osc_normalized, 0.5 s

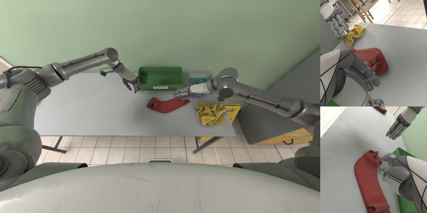R 503 -191 918, 0 0 -100, 31 95 0, 39, tips 30 105 101, 29 155 105, 5 165 110, -19 157 106. L 607 183 908, 0 1 -100, 34 94 1, 24, tips 15 -30 134, 24 -71 136, 6 -70 135, -11 -71 131. Base. Head 0 57. Camera 126 0 1454, 54 0 -84, 0 -100 0

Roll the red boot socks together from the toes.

[0.000, 0.000, 0.000, 0.000, 0.000, 0.000, 0.24, 0.000, 0.000, 0.000, 0.000, 0.000, 0.000, 0.000, 0.000, 0.000, 0.000, 0.000, 0.000, -0.019, -0.143, -0.053, -0.041, 0.018, -0.055, 0.62, 0.003, -0.025, -0.002, 0.000, 0.018, -0.006, 0.000, 0.006, 0.000, 0.000, 0.021, 0.000, 0.000, 0.000, 0.000, 0.000, 0.000]
